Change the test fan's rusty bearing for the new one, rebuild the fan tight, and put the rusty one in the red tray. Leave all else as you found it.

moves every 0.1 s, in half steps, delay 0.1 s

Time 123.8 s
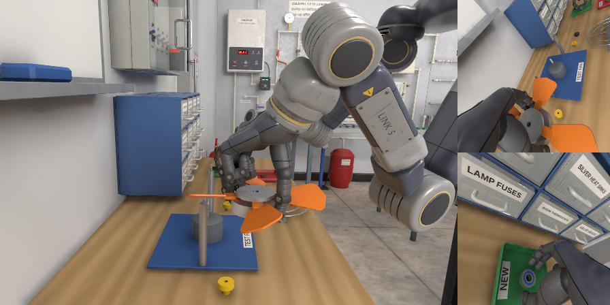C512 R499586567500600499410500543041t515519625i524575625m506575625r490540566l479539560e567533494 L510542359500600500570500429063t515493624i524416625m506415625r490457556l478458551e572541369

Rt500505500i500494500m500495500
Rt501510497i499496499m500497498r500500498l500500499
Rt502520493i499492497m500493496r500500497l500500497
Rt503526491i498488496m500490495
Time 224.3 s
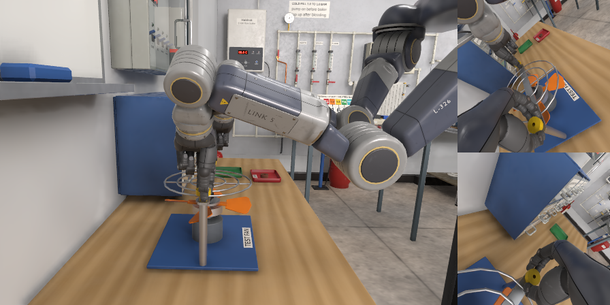C512 R488550452501600499493501600019t514530624i524563625m506566625r490543556l478542551e564517434 L489550393499600500480500402020t517471624i524436625m506435625r490458556l478459551e549520372

R504496504500562500500t503519494i499491497m499491497 L503496500500564500500t498479493i498510497
R504496504500522500500t503518494 Lt497481494m500509497
Rt503517495i499492498m500492497 L504496501499504499500t497483494i498509497
Rt502516495i498493498m500493497 Lt497484495m500508497
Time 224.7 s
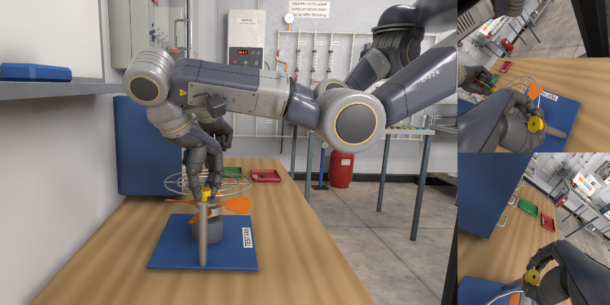C512 R488550452500600500530500595019t515530624i524563625m506566625r490543556l478542551e557510436 L488550392499600501445500417020t517470624i524436625m506435625r490457556l478458551e545512371

R503498503t502515496 Lt497485496i498508498
Rt501511497i499495498m500495498 Lt498489497i499506499m500506498
R503498503500496500500t500504499i500498499m500498499 L503496503499496499500t499496499i500502499m500502499
R503498503500488500500t500499500i501501500m500501500 L503498503499488499500t500501500i500499500m500499500
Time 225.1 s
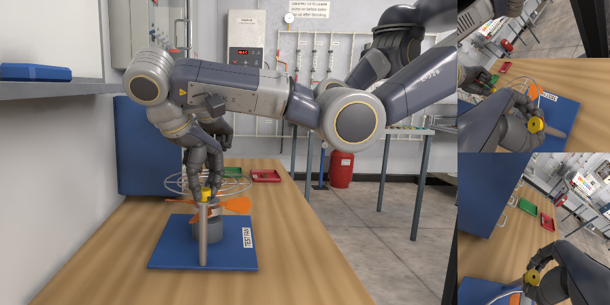C512 R488550452500600500530500595020t515529624i524563625m506566625r490543556l478542551e558510436 L488550393499600501445500417021t516471624i524436626m506435625r490457556l478458551e545512371

R501500501500454500500t500498500i500502500m500502500 L503498503499454499500t500502500i500498500m500498500
R503500500497416500500t500498500i500504500m500504500 L504498501499416499500t500503500i500497500m500497500
R504500498497394500500t500497500i500505500m500505500e576584501 L507498501499394499500t500503500i500496500m500495500
R506498500500386500500t499496500i500505500r500500503l500499504 L506496503500386500500t500503500i500496500r500502504l500501503
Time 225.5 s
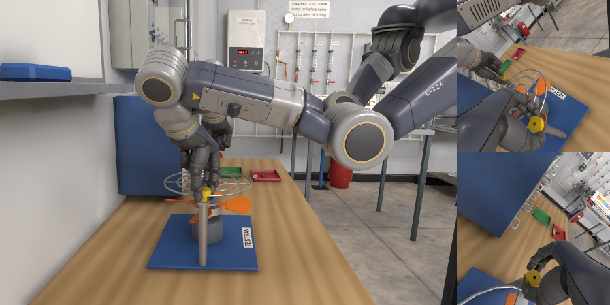C512 R488550452500600499487501599027t516526624i524567625m506569625r490543556l478542551e569524435 L488550393500600500485500401027t516475624i525433626m506432625r490457556l478458551e554526373

R506498500501382501500m500501500r500499504l500499503 L503496503500382500500t499502500i499497500
R504498501501382501500t500498500r500498507l501498506 L500498503500382500500r500502507l501502506e573558539
R501498501500382500500l500499503 L500498503500382500500r500500504l501501503
R503498503499382501500r500500503l500500503 L500498503500382500500r500500504
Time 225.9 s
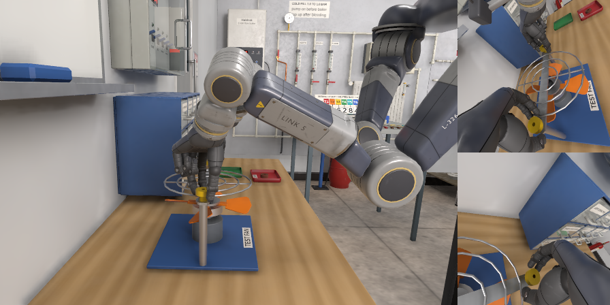C512 R489550451501600500415501553033t515523624i524571625m506571625r490541562l478540556e580537443 L489550393500600500567500426033t515477624i524429626m506429625r490459562l479460555e570539381

R503498503499382501500r500500502l500500502 L500498503500382500500l500500502
R503498503499380501500r500500502 L500498503500382500500r500500502
R503500503499380501500 L500498503500382500500r500500502
R503500503499382499500r500499501l501500501e433470533 L499498504500382500500l500500502
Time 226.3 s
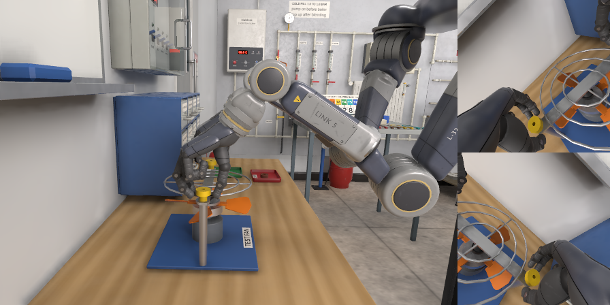C512 R489550452500600501405500468033t515523624i524571625m506571625r490541565l478540558e576538452 L489550393500600501600500505033t515477624i524429626m506429625r490459565l478461558e578542388

R501498501499382499500 L499498501499380499500r500501501
R501496501497380500500 L500498500499380499500
R502498504497380500500 L500498500499380499500
R502498504500380500500t500502500i500499500m500499500 L500498500499380499500t500498500i500502500m500502500
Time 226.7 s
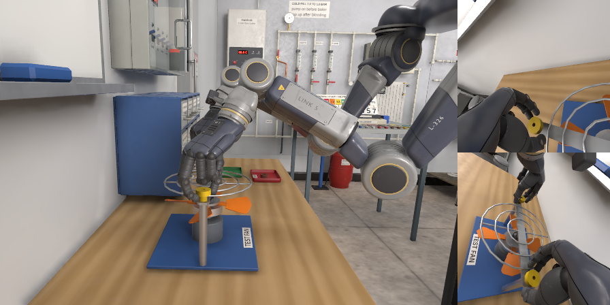C512 R489550452500600500466500406033t515523624i524571625m506571625r490540566l479540559e559528461 L488550393499600501559500581033t515477624i524429626m506429625r490460566l478461559e571533399

R502496504500386500500t500505500i500495500m500496500 L500496500499386499500t500495500i500506500m500505500
R503496503500394500500t500505500 L501496499500394500500t500495500m500505500
R504496501500422500500t500505500i500495500m500496500 L504496498500422500500t500495500i500505500m500505500
Rt500504500i500496500m500496500 Lt500498499i500502499m500502499
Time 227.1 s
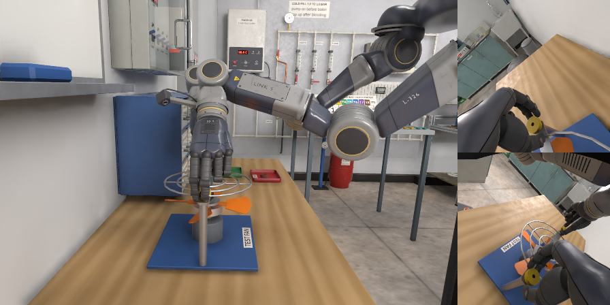C512 R489550452500600500545500411025t515527624i524566625m506568625r490540566l479540559e546512469 L487550393500600500482500598025t515473624i524434626m506432626r490460566l478461559e557516405

R504498498500518500500t500507498i499497499m500497499 L506496500500516500500t501488497i499506498m500507497r500500498l501500499
R504500498499564501500t501517494i498493497m500493497r500500498l500500498e532552478 L504498501500562500500t502478492i498510496m500511495r500500497l501500497
R504500498499592501500t503526490i498489496m500489495r500500497 L504498501500592500500t503473490i498513496m500513495
R503498497500608500500m500489495r500500497l501500497 L503498500500608500500t501476491m500513495r500500497l501500497
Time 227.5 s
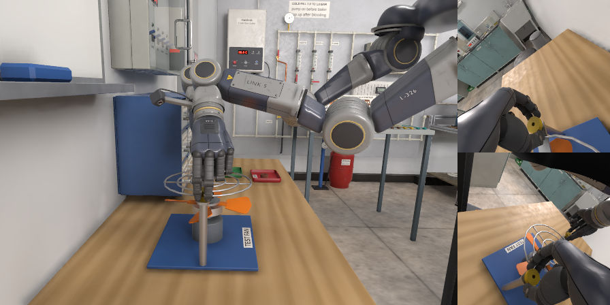C512 R489550452500600500523500403020t515530624i523564625m506566625r490540565l479540558e552521465 L488550393500600500504500600020t516470624i523436625m506433625r490460564l479461557e564525403

R501498496501616499500t503525491i498488497m500487495r500500497 L503496500500616500500t501476491i498514496m500514495r500500497
R501498496500618500500r500500497l501501498 L503496500500620500500t500476491i498513496l500500498
R501498496500620500500i498488496m499487495r500500497l500500498e576552454 L503498500500620500500r500500497l500500498
R500498497500620500500i499489496m499488495r500500497l500500498 L503498500499618501500
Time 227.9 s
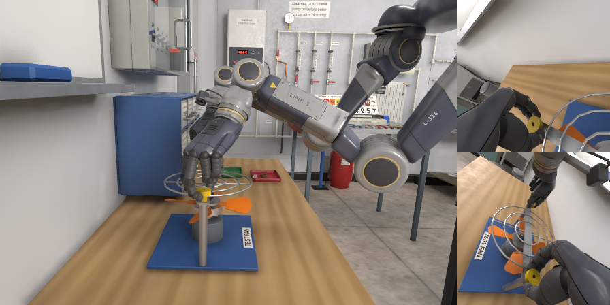C512 R489550452500600500441500419019t515530624i523563625m507566625r490540561l479540555e569535456 L488550393501600500579499561020t517470624i524437625m506434625r491460561l479461555e576539392

R500500497500618500500t503523492i499490497m499489496l500500498 L504498498501618501500t499479492i499511496m499512495r499499497l500499498
R499500499501618499500t503522492i499491497r500501498l500501498 L504496498501618501500t499480493i499509497m499511496l500499498
R499498499501618499500t503521493i498492497m500490496r500501498l500501498e534502458 L503498500500618500500t499481493m500510496e472492471
R500498500501620501500t503520493 L501498499500620500500t499482494i498508498r500499499l500499499
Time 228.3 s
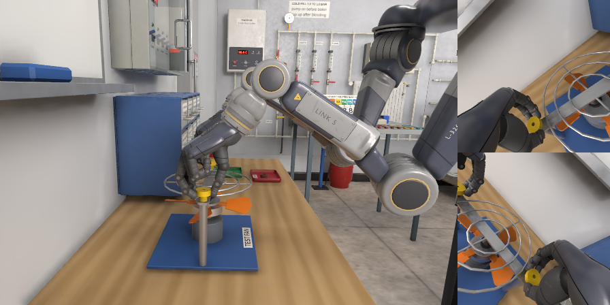C512 R489550452501600499400501494019t515530624i524563625m506565625r490540558l479541553e580539448 L489550393500600500598500478019t517470624i524437625m505434625r490459558l479460552e576542384

R500500500501620501500t502519494i498492498m500491497r500501499l500501499 L501496499500620500500t498482494l500499499
R499500501501620499500t502520493l500501499 L501496499500620500500m500509497r500499499
R499498501501620499500t502522492i499490497m499489496r499501499 L501498499501620499500t498483495i499507498r500499499
R500500503501620499500 L500496500501620499500m500508497r500499499
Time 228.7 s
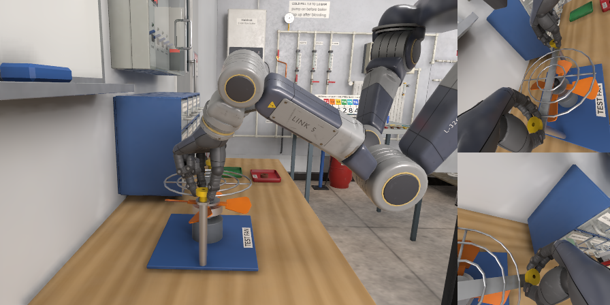C512 R489550451500600499433501574019t515530624i524564625m506566625r490541557l478542551e576531438 L489550393499600499544500410020t517470624i524437625m506434625r490458557l478459551e562533376

R502500504500618500500t503520493i499491497m499489496r499502499 L500496500500618500500t497484495i499506498r500499499
R502498504500614500500 L500496500500614500500t497484495m500507497
R502498504500602500500t502515495i499494498m500492497r500501500 L500496500499602499500t498489497i499504499m500505498
R502498504500560500500t500505499i499498499m500497499r500499500 L503496500499560499500t499496499i500502499m500502499
